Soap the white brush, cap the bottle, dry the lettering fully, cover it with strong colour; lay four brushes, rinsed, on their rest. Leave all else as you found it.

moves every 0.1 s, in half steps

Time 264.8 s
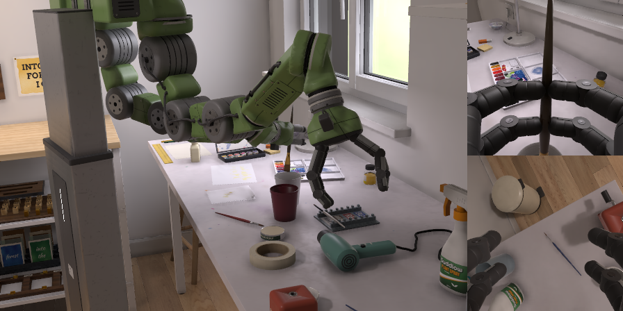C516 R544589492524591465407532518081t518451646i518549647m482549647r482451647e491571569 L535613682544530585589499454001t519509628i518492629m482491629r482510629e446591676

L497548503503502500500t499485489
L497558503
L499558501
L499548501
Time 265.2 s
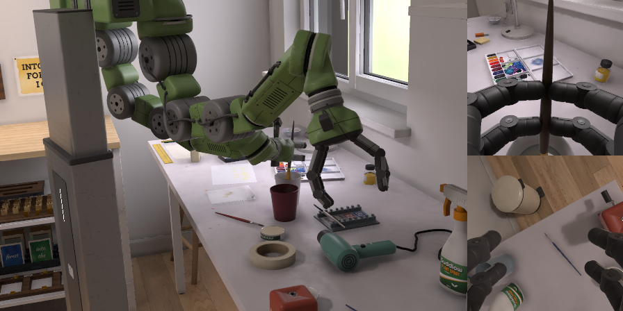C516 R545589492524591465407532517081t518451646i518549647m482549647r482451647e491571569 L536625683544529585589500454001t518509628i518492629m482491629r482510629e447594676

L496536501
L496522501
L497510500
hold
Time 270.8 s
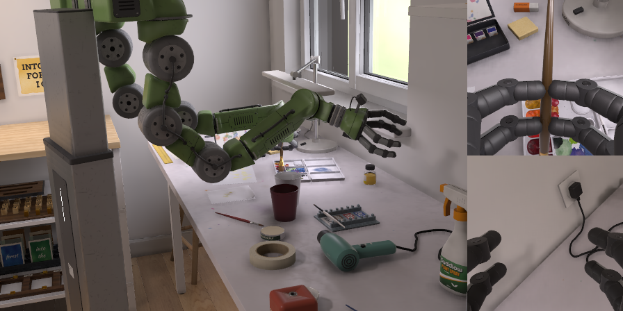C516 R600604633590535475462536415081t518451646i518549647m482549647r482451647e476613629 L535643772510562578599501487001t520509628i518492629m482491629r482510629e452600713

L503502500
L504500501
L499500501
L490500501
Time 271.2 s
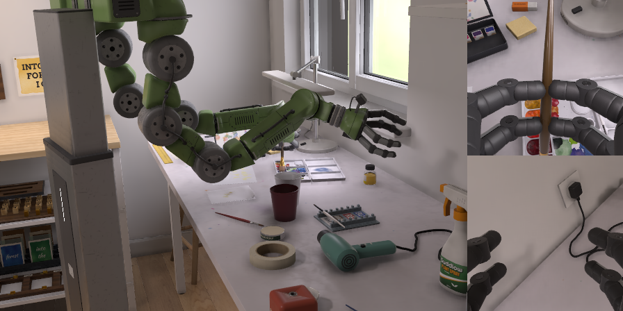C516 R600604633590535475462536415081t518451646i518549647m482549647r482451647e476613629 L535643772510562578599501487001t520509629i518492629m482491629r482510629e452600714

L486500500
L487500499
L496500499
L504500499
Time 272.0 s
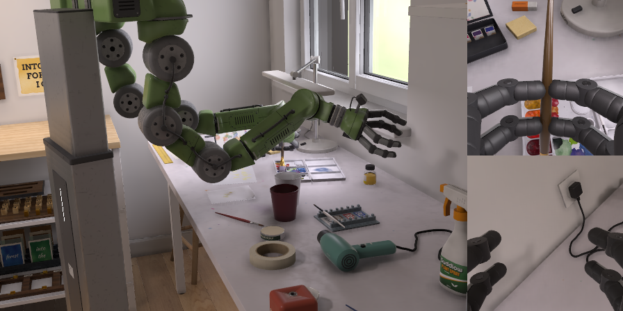C516 R600604633590535475462536415081t518451646i518549647m482549647r482451647e476613629 L535643772510562578599501487001t520509629i518492629m482491629r482510629e452600714

L486498500
L486500500
L496500499
L506500500
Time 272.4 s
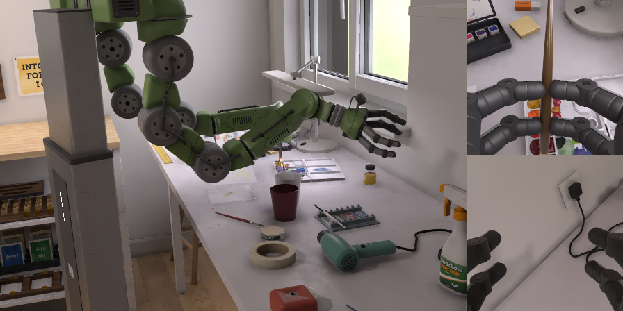C516 R600604633590534475462536415081t518451646i518549647m482549647r482451647e476613629 L534643771510562578599500487001t520509629i518492629m482491629r482510629e451601713

hold
hold
hold
hold
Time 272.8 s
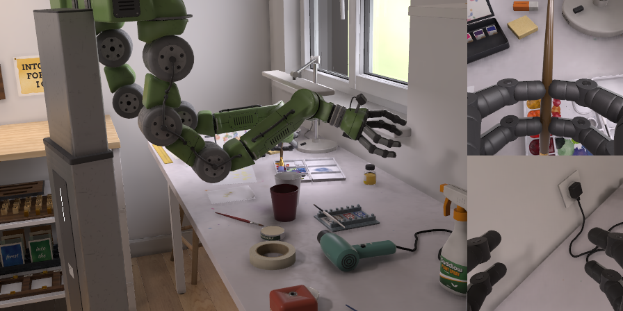C516 R600604633590535475462536415081t518451646i518549647m482549647r482451647e476613629 L535643772510562578599501487001t520509629i518492629m482491629r482510629e452600713

L503500500
L506500500
L499500501
L492500503
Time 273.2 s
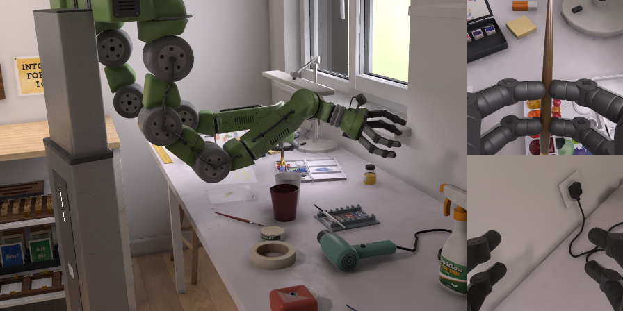C516 R600604633590535475462536415081t518451646i518549647m482549647r482451647e476613629 L535643772510562578599501487001t520509629i518492629m482491629r482510629e452600714

L487500501e492498500
L486498500
L493500499
L504500499
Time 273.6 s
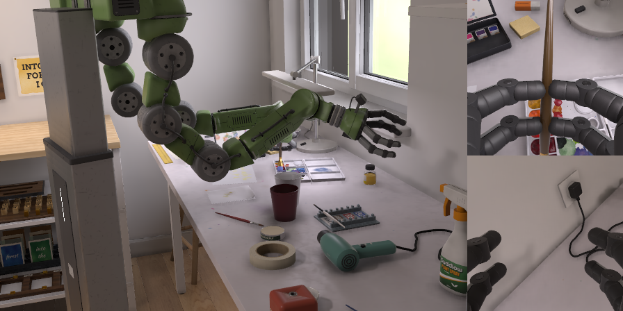C516 R600604633590535475462536415081t518451646i518549647m482549647r482451647e475612629 L534643771510562578599500487001t520509629i518492629m482491629r482510629e451600713

L511500500
L510500501
L500498503
L490498501
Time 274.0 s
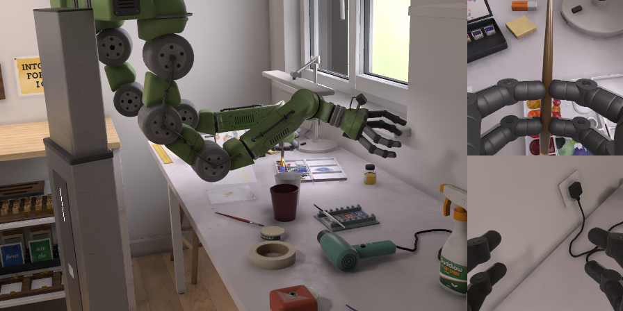C516 R600604633590535475462536415081t518451646i518549647m482549647r482451647e475612629 L535643772510562578599501487001t520509629i518492629m482491629r482510629e452599714

L486500500
L486500500
L494500500
L504500499
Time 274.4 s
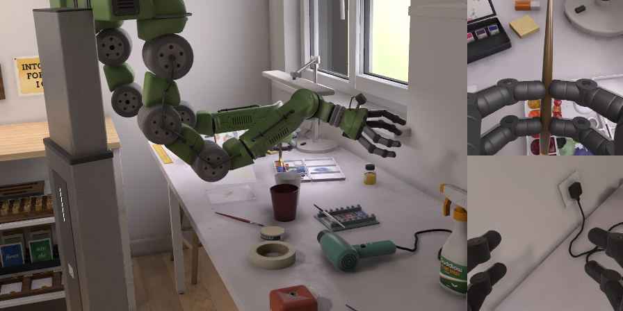C516 R600604633590534475462536415081t518451646i518549647m482549647r482451647e475612629 L534643771510562578599500487001t520509629i518492629m482491629r482510629e451600713

L511500500
L510498501
L500498503
L490500501
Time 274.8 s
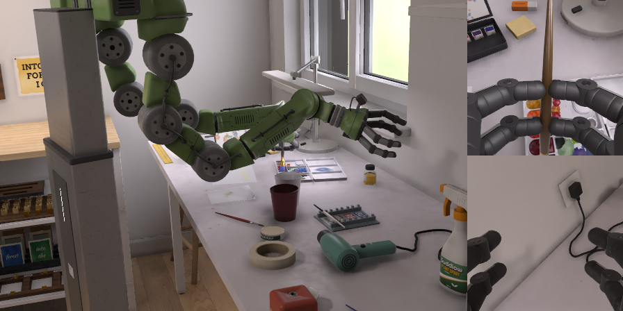C516 R600604633590535475462536415081t518451646i518549647m482549647r482451647e475612629 L535643772510562578599501487001t520509629i518492629m482491629r482510629e453599714

L484500501
L486500500m500525481
L496500499
L504498499
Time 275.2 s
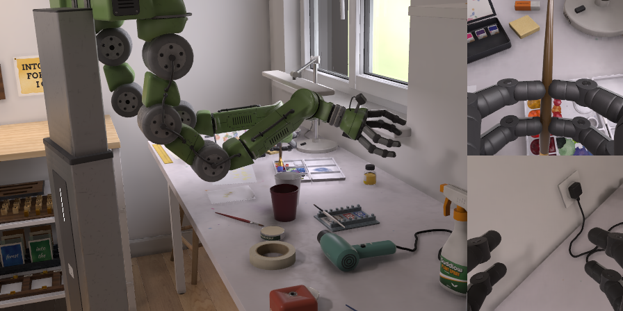C516 R600604633590534475462536415081t518451646i518549647m482549647r482451647e475612629 L534643771510562578599500487001t520509629i518492629m482491629r482510629e451600713

L508500500
L510500501
L501498501
L492498503
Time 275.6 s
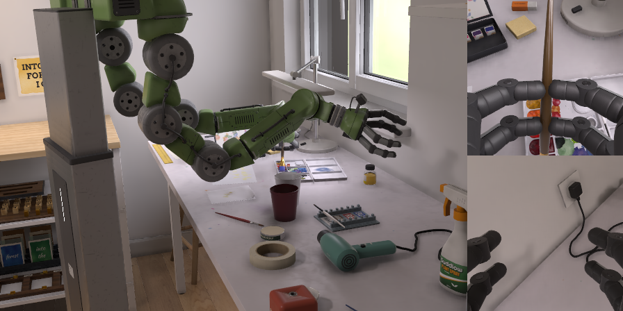C516 R600604633590535475462536415081t518451646i518549647m482549647r482451647e475612629 L535643771510562578599501487001t520509629i518492629m482491629r482510629e453599714

L484500501
L486500500
L496500499
L504500499
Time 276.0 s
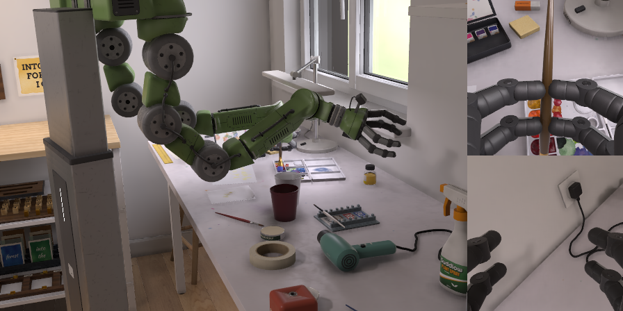C516 R600604633590534475462536415081t518451646i518549647m482549647r482451647e475612629 L534643771510562578599500487001t520509629i518492629m482491629r482510629e451600713

L508498500
L510498501
L501500501
L490500501
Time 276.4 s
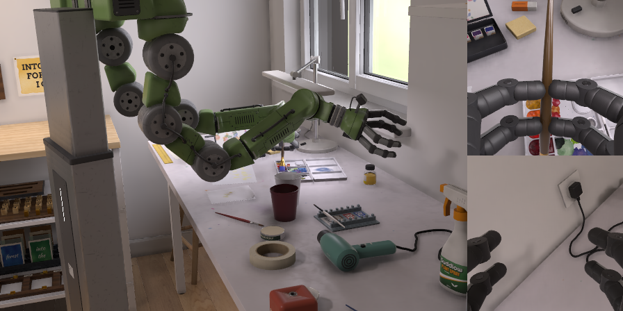C516 R600604633590535475462536415081t518451646i518549647m482549647r482451647e475612629 L535643772510562578599501487001t520509629i518492629m482491629r482510629e453599714

L484500501
L486500500
L494500500
L504498501
